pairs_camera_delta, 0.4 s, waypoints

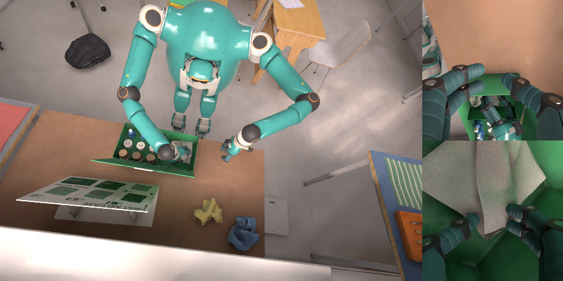R -152 86 1044, 15 16 98, 72 -69 0, 32, tips 0 -25 146, 12 24 147, -12 24 147. L 62 62 942, -38 38 84, -19 86 -48, 20, tips 0 19 145, 12 -18 146, -12 -17 146. Base. Camera 1028, 18 -43 -89

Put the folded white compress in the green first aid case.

R: position x=+8 y=-7 z=+4 rotation rx=-0.1 ry=+0.0 rz=+0.0 grip=+1 thumb thumb_x=+0 thumb_y=+0 thumb_z=+0 index index_x=+0 index_y=+0 index_z=+0 middle middle_x=+0 middle_y=+0 middle_z=+0 | L: position x=+0 y=+0 z=+0 grip=+1 thumb thumb_x=+0 thumb_y=+1 thumb_z=+0 index index_x=+0 index_y=+0 index_z=+0 middle middle_x=+0 middle_y=-1 middle_z=+0
